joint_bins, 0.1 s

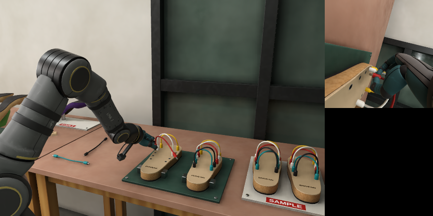R joints 31 29 29 114 23 -29 -94, 606 -91 64, 50 -65 -58, 82 57 8, 1, tips 14 28 91, 16 45 92, 5 38 52. Torso joints 428. Base. Camera -234 -469 454, 89 38 -26, 39 -92 -1

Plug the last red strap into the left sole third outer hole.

128 129 128 129 127 127 129 0 128 128 128 128 128 128 128 128 128 128 128 128 128
